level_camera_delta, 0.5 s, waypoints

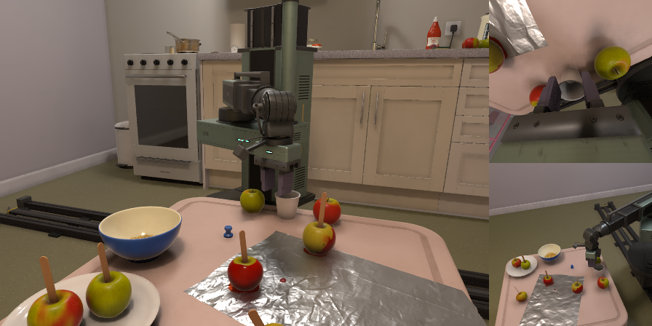R 75 253 757, 0 100 0, -72 0 69, 38. Base. Camera 337, 0 25 97, 100 0 0

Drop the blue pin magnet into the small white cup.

R391503417500500500500 B500500500
